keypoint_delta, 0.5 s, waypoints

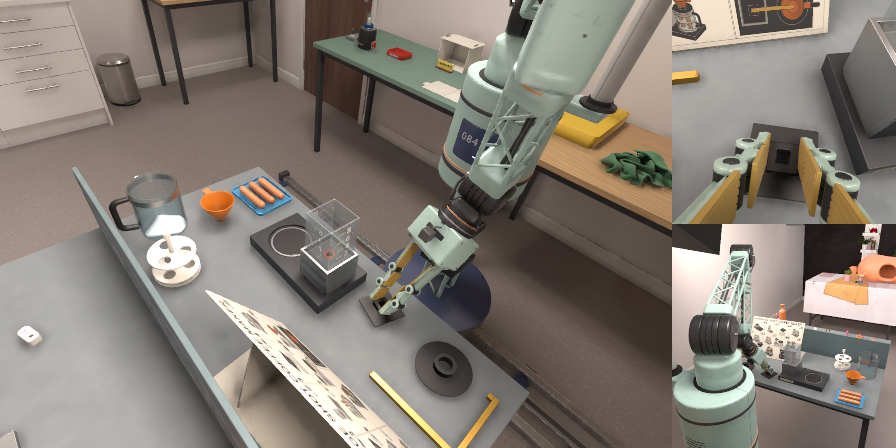R 171 724 534, -52 82 -24, -42 0 91, 33. Camera 767, 5 68 74, 100 -7 0

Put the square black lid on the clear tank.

R454325511518499486507500470
